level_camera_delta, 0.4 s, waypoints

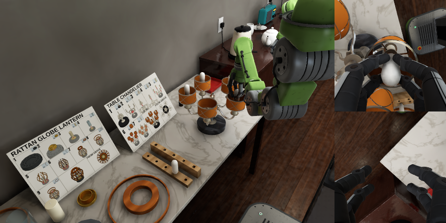R 610 577 1277, 0 100 -1, -100 0 -9, 60, tips 19 -38 147, 18 38 147, -18 38 146, -18 -38 147. L 302 660 1021, -2 100 1, 49 2 -87, 3, tips 18 11 147, 18 -8 147, -18 -8 147, -18 11 147. Base. Camera 923, -5 58 81, 100 8 0

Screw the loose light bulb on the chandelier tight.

R500500500500500500501i500500500m500500500r500500500 L501500499499569501497t500490495i500515493m500514494r500484493 B500500500
